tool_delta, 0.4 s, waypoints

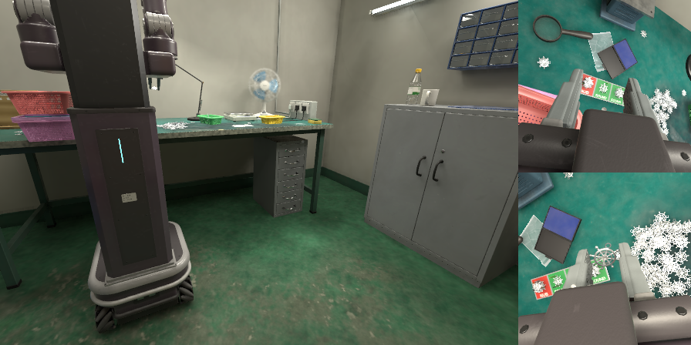R -628 -18 1505, -28 83 48, 94 15 30, 34. L -902 -99 1289, -15 69 70, 80 -33 50, 50. Base. Camera 963, 1 32 95, 100 -2 0

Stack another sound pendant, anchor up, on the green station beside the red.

R523428472559535464494 L496537489449490450500 B500500500
